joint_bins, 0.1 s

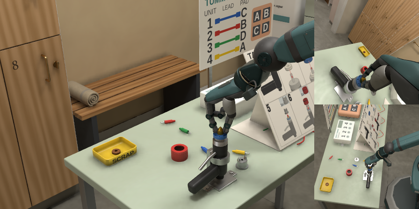R joints -20 -5 125 23 0, 473 165 161, 0 0 -100, 94 34 0, 0, tips 9 35 124, 19 57 126, 7 43 70. Torso joints 488. Camera -244 815 704, 75 -49 -44, -57 -82 -5

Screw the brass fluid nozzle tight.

128 128 128 128 128 0 128 128 128 128 128 128 128 128 128 128
